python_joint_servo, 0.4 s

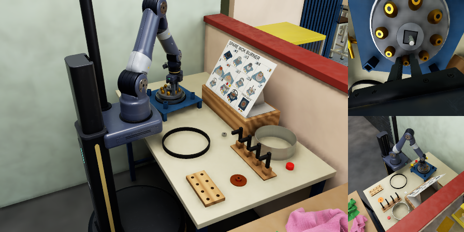R joints -32 41 104 -1 35 92, 383 203 116, 0 -1 -100, 86 51 -1, 19. Torso joints 583. Base. Camera -369 -1248 965, 39 76 -53, 88 -47 -2
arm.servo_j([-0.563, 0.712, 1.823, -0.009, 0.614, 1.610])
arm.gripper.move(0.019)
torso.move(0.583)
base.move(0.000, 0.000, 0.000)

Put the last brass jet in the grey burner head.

arm.servo_j([-0.560, 0.714, 1.828, -0.002, 0.599, 1.602])
arm.gripper.move(0.029)
